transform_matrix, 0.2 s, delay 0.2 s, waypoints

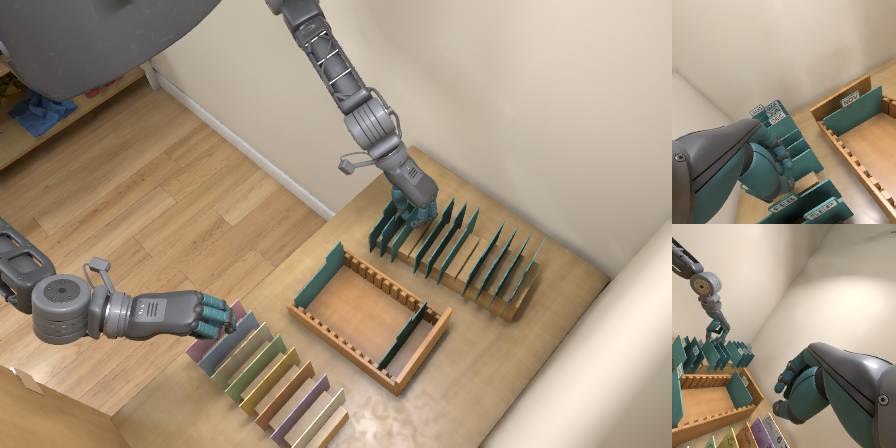R 331 -177 300, 36 35 -86, 61 61 50, 10, tips 15 34 124, 24 59 125, 6 59 126, -10 40 66. L 374 238 158, 5 -3 -100, -99 -16 -4, 8, tips 15 -35 124, 24 -58 125, 6 -58 125, -10 -40 66. Base. Camera 693 -222 1063, -40 33 -86, 71 70 -7
right matrix: -0.705 0.612 0.357 0.331 0.709 0.611 0.353 -0.177 -0.002 0.502 -0.865 0.300; gripper: 0.010; thumb: 0.015 0.034 0.124; index: 0.024 0.059 0.125; middle: 0.006 0.059 0.126; ring: -0.010 0.040 0.066
left matrix: 0.155 -0.987 0.045 0.374 -0.987 -0.156 -0.030 0.238 0.036 -0.040 -0.999 0.158; gripper: 0.008; thumb: 0.015 -0.035 0.124; index: 0.024 -0.058 0.125; middle: 0.006 -0.058 0.125; ring: -0.010 -0.040 0.066
base: 0.000 0.000 0.000

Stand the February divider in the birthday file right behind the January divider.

right matrix: -0.710 0.611 0.350 0.332 0.705 0.613 0.357 -0.177 0.004 0.500 -0.866 0.300; gripper: 0.009; thumb: 0.015 0.035 0.124; ring: -0.010 0.040 0.067
left matrix: 0.154 -0.987 0.054 0.355 -0.988 -0.155 -0.003 0.268 0.012 -0.053 -0.999 0.166; gripper: 0.009; index: 0.024 -0.057 0.125; ring: -0.010 -0.041 0.065
